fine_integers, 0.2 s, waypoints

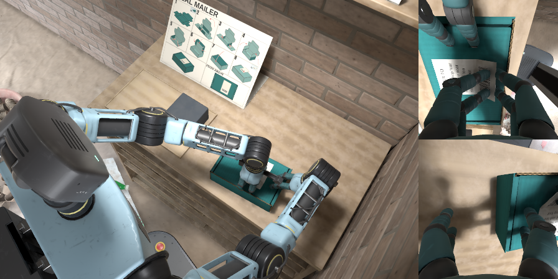R 566 -156 868, -7 20 -98, -34 92 21, 112, tips 18 -66 131, 19 66 131, -19 65 131, -19 -66 131. L 482 -47 889, 2 0 -100, -93 -36 -2, 2, tips 18 14 133, 19 -5 126, -19 -4 126, -19 14 133. Base. Camera 117 -311 1989, 28 38 -88, 79 -61 -1
56619,-15565,86807,5487,-30372,-3249,11170,1832,-6551,13144,1857,6600,13096,-1857,6544,13131,-1857,-6589,13098,48197,-4673,88915,-25794,17679,-236,198,1827,1367,13349,1857,-451,12630,-1857,-406,12602,-1857,1429,13317,0,0,0

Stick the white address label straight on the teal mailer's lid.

56693,-15680,86565,5506,-30346,-3093,11170,1825,-6555,13140,1857,6492,13058,-1857,6143,13278,-1857,-6582,13104,48014,-4740,87853,-26146,17915,305,182,1827,997,13087,1857,-851,12881,-1857,-856,12853,-1857,1059,13056,6,-2,2
